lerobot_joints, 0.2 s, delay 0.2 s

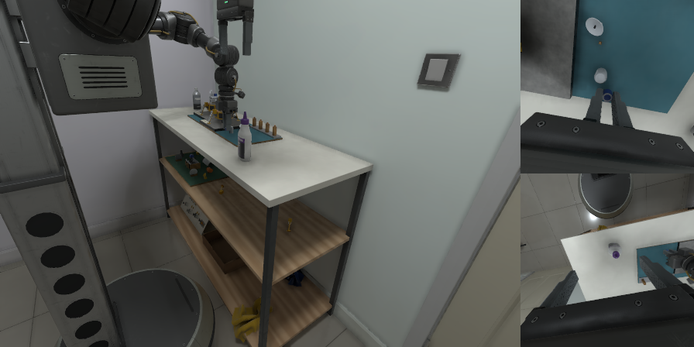R joints 153 7 -126 122 -34 41 -154, 380 -75 1160, 0 0 -100, 0 100 0, 110. L joints 95 26 -116 101 -66 1 -21, 514 210 861, 0 0 -100, -6 -100 0, 17. Torso joints 736. Camera -13 -721 1146, 55 71 -43, 80 -60 4
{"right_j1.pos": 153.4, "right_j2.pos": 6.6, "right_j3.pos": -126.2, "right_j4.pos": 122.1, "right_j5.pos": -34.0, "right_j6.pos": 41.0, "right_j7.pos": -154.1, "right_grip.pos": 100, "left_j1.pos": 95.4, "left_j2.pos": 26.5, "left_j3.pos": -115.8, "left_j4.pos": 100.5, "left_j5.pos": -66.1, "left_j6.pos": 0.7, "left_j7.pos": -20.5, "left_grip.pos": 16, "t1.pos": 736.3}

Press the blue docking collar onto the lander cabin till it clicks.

{"right_j1.pos": 153.5, "right_j2.pos": 6.6, "right_j3.pos": -126.2, "right_j4.pos": 122.0, "right_j5.pos": -34.0, "right_j6.pos": 41.2, "right_j7.pos": -154.2, "right_grip.pos": 100, "left_j1.pos": 106.3, "left_j2.pos": 33.6, "left_j3.pos": -115.4, "left_j4.pos": 96.3, "left_j5.pos": -72.5, "left_j6.pos": 11.9, "left_j7.pos": -32.0, "left_grip.pos": 9, "t1.pos": 735.5}
